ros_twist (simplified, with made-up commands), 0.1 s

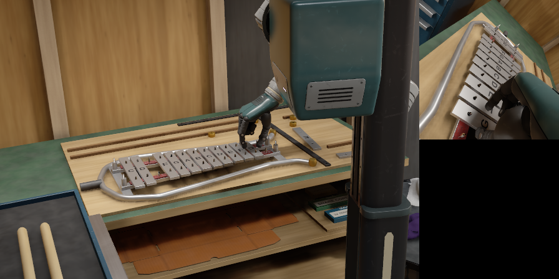R 94 -444 57, 13 -2 -99, 96 24 13, 16, tips 15 25 124, 15 69 125, 7 45 71, -10 40 64, -21 38 57. Base. Camera 330 1115 692, -7 -93 -37, -99 10 -5

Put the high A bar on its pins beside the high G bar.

twist: {linear: {x: 0.002, y: -0.002, z: 0.088}, angular: {x: 0.00, y: 0.00, z: 0.00}}
gripper: {position: 0.016}
thumb: {thumb_x: 0.000, thumb_y: 0.000, thumb_z: 0.000}
index: {index_x: 0.000, index_y: 0.000, index_z: 0.000}
middle: {middle_x: -0.010, middle_y: -0.001, middle_z: 0.014}
ring: {ring_x: 0.000, ring_y: 0.000, ring_z: 0.000}
little: {little_x: 0.000, little_y: 0.000, little_z: 0.000}
cmd_vel: {linear: {x: 0.000, y: 0.000}, angular: {z: 0.00}}
